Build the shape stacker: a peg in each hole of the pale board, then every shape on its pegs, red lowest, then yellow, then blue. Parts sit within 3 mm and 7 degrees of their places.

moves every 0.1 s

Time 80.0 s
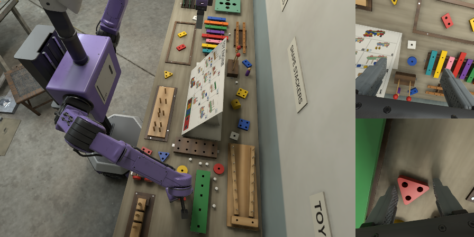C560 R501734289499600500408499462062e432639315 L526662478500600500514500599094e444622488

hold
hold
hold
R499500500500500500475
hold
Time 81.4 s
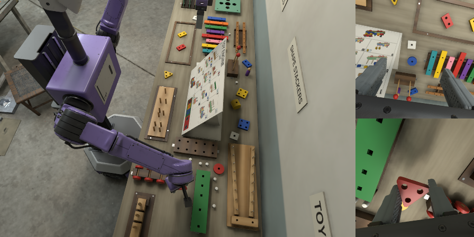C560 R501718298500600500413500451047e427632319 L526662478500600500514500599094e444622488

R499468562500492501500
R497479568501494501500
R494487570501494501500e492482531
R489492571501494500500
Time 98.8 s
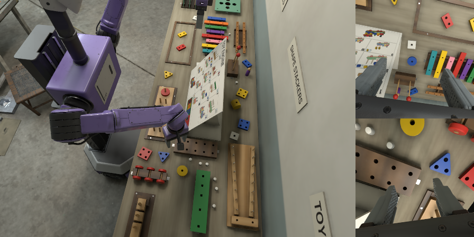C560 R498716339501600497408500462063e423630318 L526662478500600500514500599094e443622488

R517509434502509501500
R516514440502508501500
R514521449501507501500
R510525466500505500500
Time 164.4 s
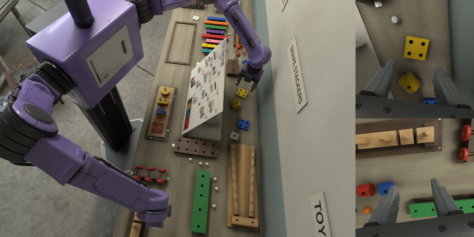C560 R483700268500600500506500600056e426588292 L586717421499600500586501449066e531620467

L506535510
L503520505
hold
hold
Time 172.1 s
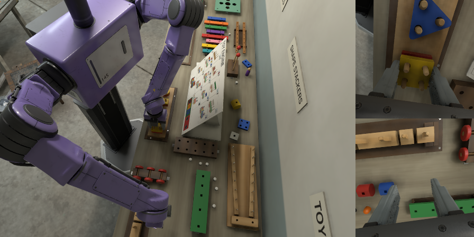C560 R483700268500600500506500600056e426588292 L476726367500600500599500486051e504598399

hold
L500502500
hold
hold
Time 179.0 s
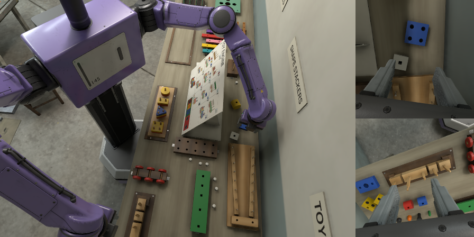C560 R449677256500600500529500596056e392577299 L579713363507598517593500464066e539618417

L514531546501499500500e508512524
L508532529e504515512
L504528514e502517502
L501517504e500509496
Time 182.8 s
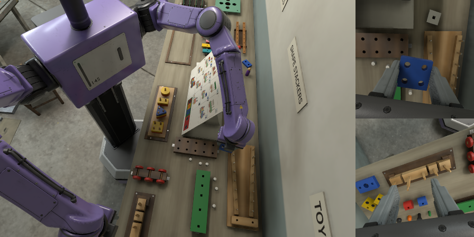C560 R449678256500600500529500596056e392577299 L546693331507598519596499471051e527608397

L431495509500496501500
L432503524499495501500e496473512
L434508533500495501500e497476513
L436513538500495501500e497480512
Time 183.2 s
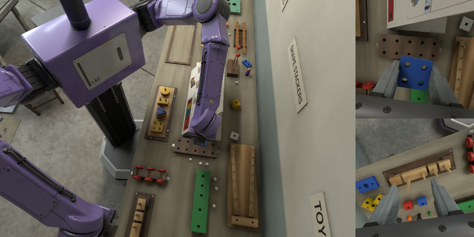C560 R449677256500600500529500596056e392578299 L520694339505598518597499476051e524597400

L437515540500496501500e494482507
L438517540500496501500e492484503
L439518540501496501500e489487496
L439521540501496501500e486490490
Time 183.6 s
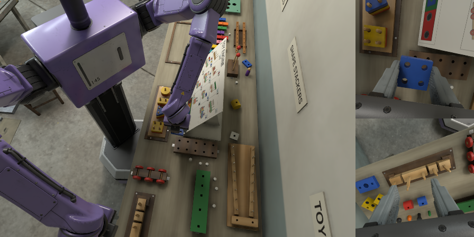C560 R449677256500600500529500596056e392577299 L497700353504598519598499481051e521591401

L441524539500496501500e483494484
L447527536500497501500e481499479
L455529530500497501500e480504475
L469529521e485509477
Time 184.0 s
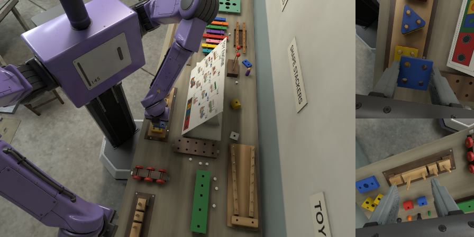C560 R449678256500600500529500596056e393577299 L478710366503598519599499485051e514590393

L482525512e490512481
L493516505
hold
hold
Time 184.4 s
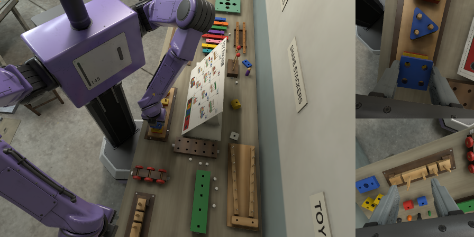C560 R449678256500600500529500596056e393577299 L476716368503598519599500486051e511593388

L500500500
hold
hold
L500502500
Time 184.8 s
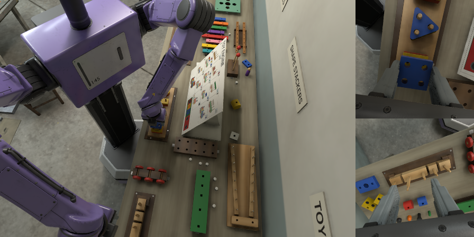C560 R449678256500600500529500596056e393577299 L475716368503598519599500486051e511593388

L500504500
L500505500
L500506500
L500506500
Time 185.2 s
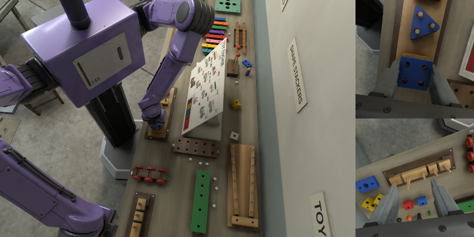C560 R449678256500600500529500596056e393577299 L475718368503598519599500486051e511594387

L500507500
L500506500
L500507501
L500506500
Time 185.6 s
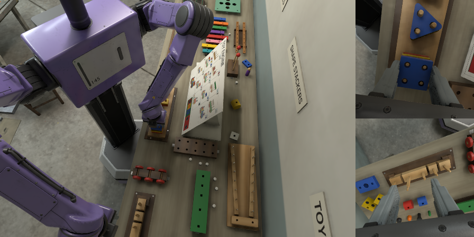C560 R449678256500600500529500596056e393577299 L475720368503598519599500486051e510596385

L500506500
L500506500
L500506500
L500505500
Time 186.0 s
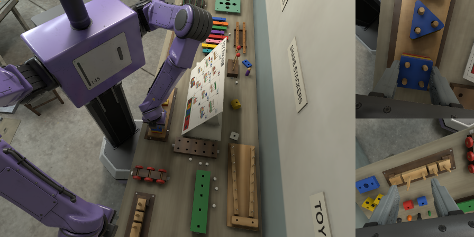C560 R449678256500600500529500596056e393577299 L475723368503598519599500486051e510597384

hold
L500500500
hold
hold
hold
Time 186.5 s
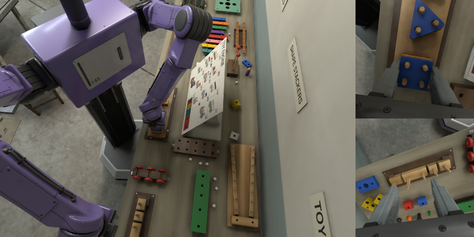C560 R449678256500600500529500596056e393577299 L475723367503598519599500486051e510598384

hold
hold
L500500501500500500510
L500500501500500500509
hold
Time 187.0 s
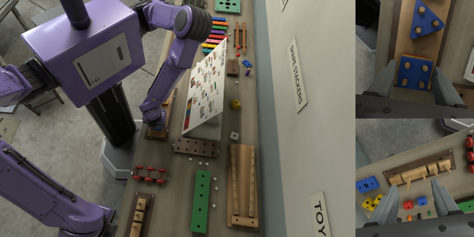C560 R449678256500600500529500596056e393577299 L475723368503598519599500486060e509598384

hold
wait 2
L501481498498500500500
L504461496497500500500
L511443488495500501500e515463540
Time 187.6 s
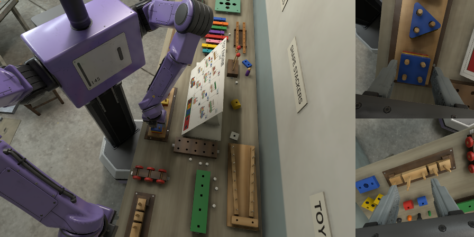C560 R449678256500600500529500596056e393577299 L476717367503599517599500486060e510592387

L519438481494500501500e520467549
L529436479494500501500e523473555
L537439481494500501500e521479557
L544446486494500501500e521486556
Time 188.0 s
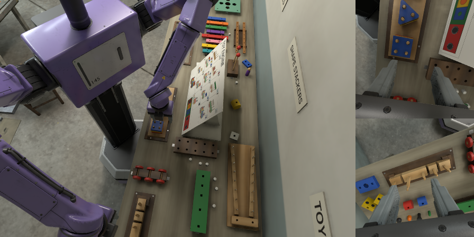C560 R449678256500600500529500596056e392577299 L484696361502599510599500486060e518581407

L547457489494500501500e519494550
L544477492495500501500e517503535
L537498493496500500500e515510519
L525517495497500500500
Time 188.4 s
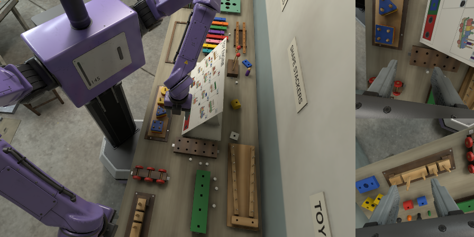C560 R449677256500600500529500596056e392577299 L501683357500600502599500485060e524581421

L513525497
L504520499
hold
hold
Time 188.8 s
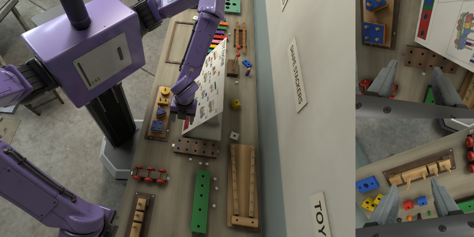C560 R449678256500600500529500596056e392577299 L505690356500600501599500485060e526585419

hold
hold
hold
B498500495
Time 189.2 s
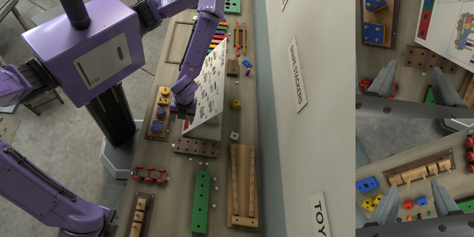C560 R449678256500600500529500596056e393577299 L505690356500600500599500486060e526585419

B494500487
B489500477
R497499501 B485500468
B481501459
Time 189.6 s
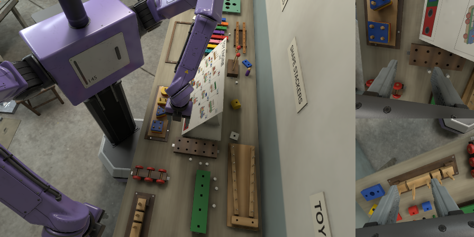C560 R437678257500600500535500594056e384577304 L499690354500600500598500480060e524585416

L499499500 B477501450
R498500500 B473501443
L499500500 B470502437
B467502430
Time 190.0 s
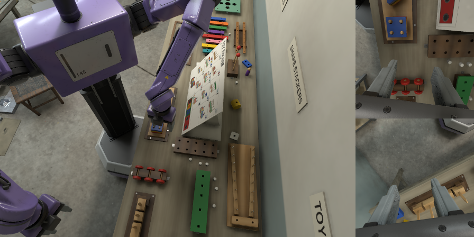C560 R405678264500600500550500587056e360577318 L482690349500600501593500464060e517585406

B465502426
R499499501 B463503423
L500499500 B462503419
B461503418
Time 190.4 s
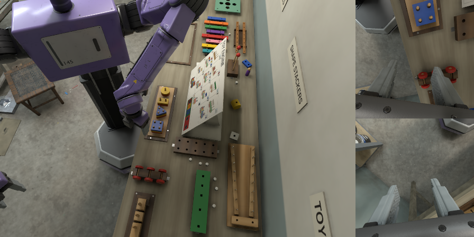C560 R363678282500600500568500573056e331577345 L457690347500600500583500444060e504585394

R500499501 B460503418
B460503416
B461503418
B463503421
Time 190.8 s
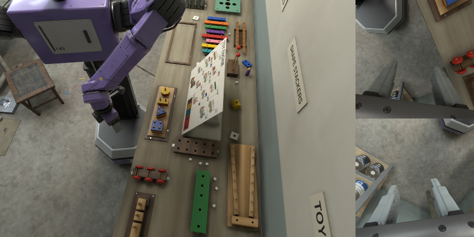C560 R324678311500600500584500554056e309577380 L431690351500600500566500425060e488585386

B464503425
B466503429
B469502435
B472502442
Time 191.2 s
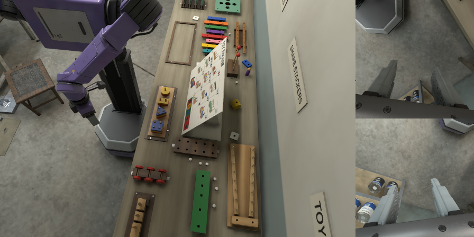C560 R299678340500600500593500537056e296577415 L412690359501600500551500414060e473585382

R502500499 B475502449
L502501499 B479502456
B483501466
B488501474
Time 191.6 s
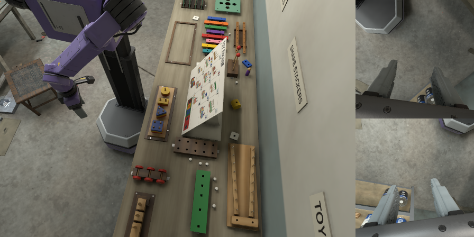C560 R283677368500600500597500522056e293577437 L398690369501600500537500407060e464585381

R501500498 B492501482
R501500497 L501500499
B497501502
B495501514
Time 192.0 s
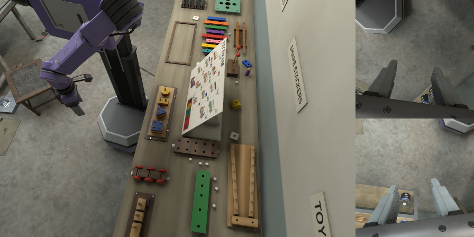C560 R281677372500600500598500520056e293577442 L396690371500600500534500406060e462585382

R501500500 B490501528
R503499501 L502500502 B486500543
L503499502 B482500556
B479499566
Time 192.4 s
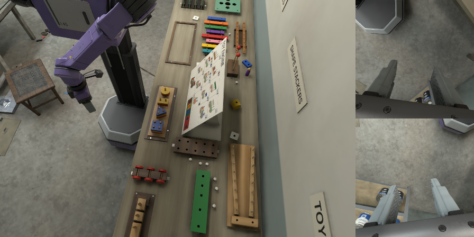C560 R294678366500600500595500530056e298577437 L408690376501600500544500410060e473585394

R501499500 B476499574
L501500501500499500500 B475499581
R500499500 B474498584
R501499500 B473498586
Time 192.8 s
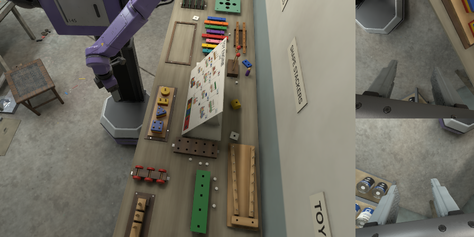C560 R322678357500600500587500549056e311577427 L431690391500600500562500422060e490585422

B473498584
B474498579
B477498573
R498501500 B480499563
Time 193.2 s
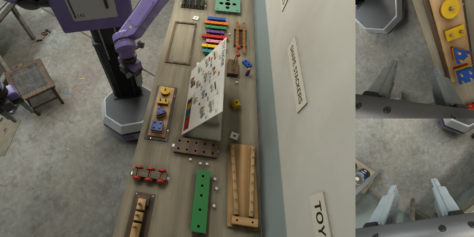C560 R352677354500600500574500567056e326577419 L451690411500600500578500438060e502585454

B483499552
R498501499 L499500498 B487499539
B492499526
R498500499 L499500498500501500500 B496499511
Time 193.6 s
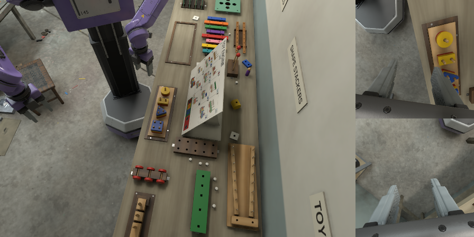C560 R369677355500600500565500576056e335577416 L460690424500600500585500448060e505585472

R498501499 L499501498
hold
hold
hold
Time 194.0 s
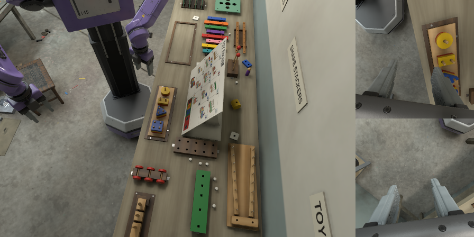C560 R369678354500600500565500576056e335577416 L460690423500600500585500447060e505585473

hold
hold
hold
hold
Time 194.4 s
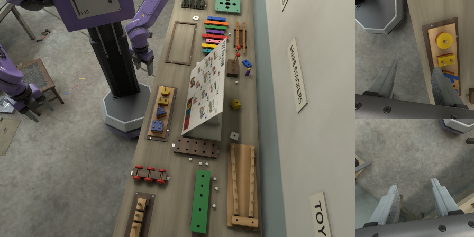C560 R368677355500600500565500576056e334577417 L460690424500600500585500447060e505585473

L510510505500499500500 B500500500
L522522512
L536535521500499500500
L545541528500499500500e527519517
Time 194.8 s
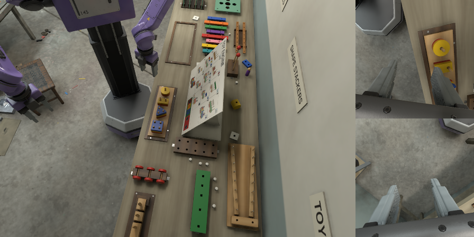C560 R368678355500600500565500576056e334577417 L467697427500600500585500448060e509587474

L550542535500499500500e531521524
L551540539e532521531
L550533545e529517539
L549526550e527515550
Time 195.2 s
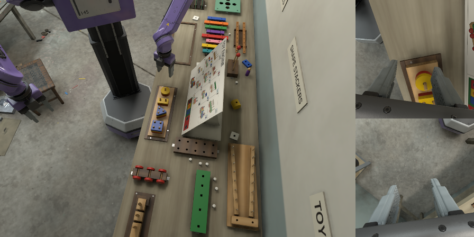C560 R369678355500600500565500576056e334577417 L486712441500600500586500449060e521595486

L548516556500499499500
L546507560
L543497562e498481561
L542490561501500500500e479458536
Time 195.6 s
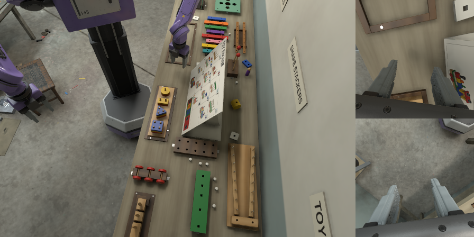C560 R369677355500600500565500576056e334577417 L503716463499600499586500449060e526596510

L548484556e466445514
L556480547501498499500e466452509
L566481530e478472511
L573486515e492491508
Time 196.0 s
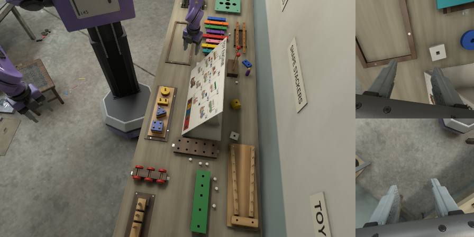C560 R368678354500600500565500576056e334577417 L521710480499600500587501450060e516580516

L576498499500499499500e507509495
L572511489e518521482
L559527483e524532472
L543539483e525540473
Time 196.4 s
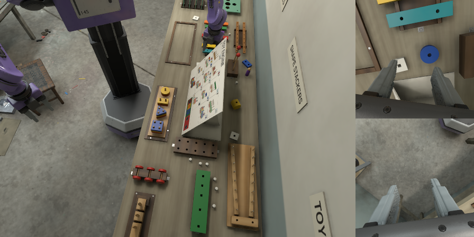C560 R369677355500600500565500576056e334577417 L547714479499600500587501451060e521586512

L525541488
L512534494
L504519498
L500508499
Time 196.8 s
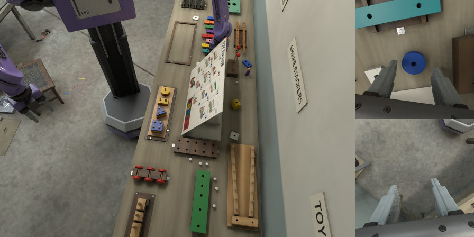C560 R369677355500600500565500576056e334577417 L554727476499600500587501451060e527598507

hold
hold
hold
L499504500
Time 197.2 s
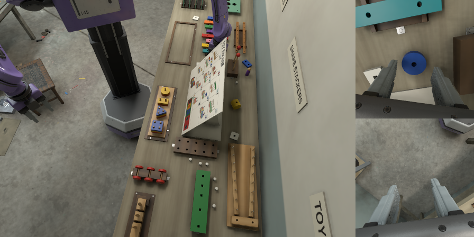C560 R368678355500600500565500576056e334577417 L554727476500600500587500451060e527598506

L498509500
L498515500
L499517500
L500516500
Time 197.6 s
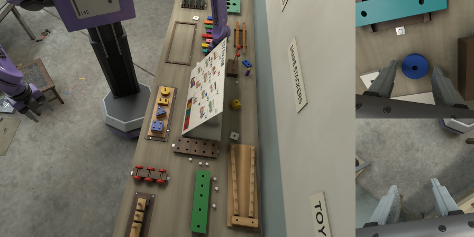C560 R368678355500600500565500576056e334577417 L553732476500600500587500451060e528602505

L500512500
L500507500
hold
hold
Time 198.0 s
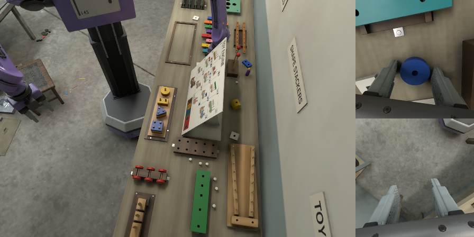C560 R368677355500600500565500576056e334577417 L553735476500600500587500451060e529604504

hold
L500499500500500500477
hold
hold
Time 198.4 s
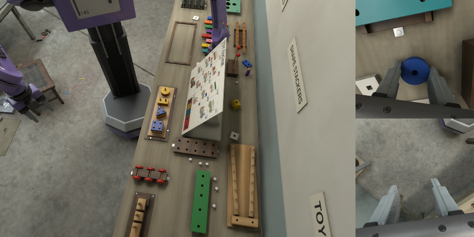C560 R368678355500600500565500576056e334577417 L553735476500600500587500451046e529604504

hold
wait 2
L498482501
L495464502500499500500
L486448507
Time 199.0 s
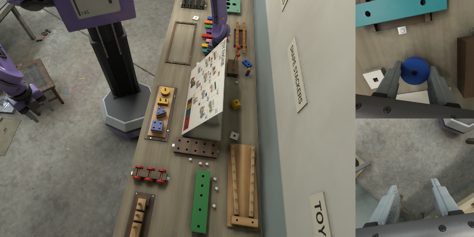C560 R369678355500600500565500576056e334577417 L552727476500600500588500452046e527599505

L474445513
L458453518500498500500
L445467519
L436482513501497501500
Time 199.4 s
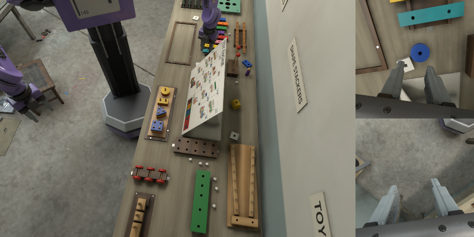C560 R368677355500600500565500576056e334577417 L539712481501600499588499453037e516580508

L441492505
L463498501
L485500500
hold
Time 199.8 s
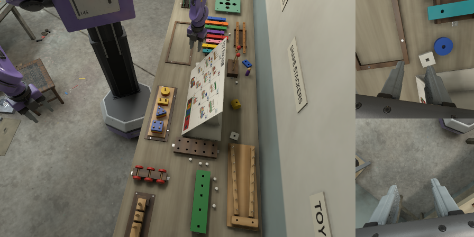C560 R368678354500600500565500576056e334577417 L524709482501600500589500455037e509574501

hold
L507504499500506500525
L514509496500511500500
L528518494500515500500
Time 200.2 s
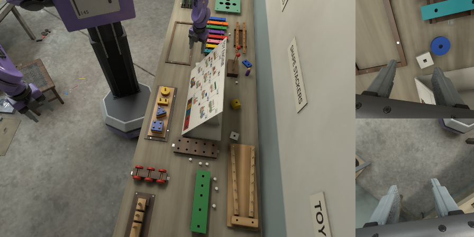C560 R368677355500600500565500576056e334577417 L526711482500600500586500449062e511576501

L539526495500516500500
L542530498500515500500
L536529501500512500500
L523525502500508500500
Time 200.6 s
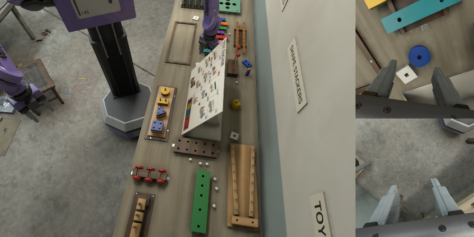C560 R369677355500600500565500576056e334577417 L542722481499600500574501433062e522588506

L510521501500505500500
L502513500
hold
L501501500
